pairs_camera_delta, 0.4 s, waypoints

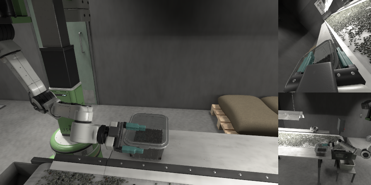R 7 170 616, 99 10 -5, -11 79 -61, 76. Camera 1406, -2 -91 -42

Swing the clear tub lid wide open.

position x=+0 y=+4 z=+2 rotation rx=-3.9 ry=+0.1 rz=+0.4 grip=-1
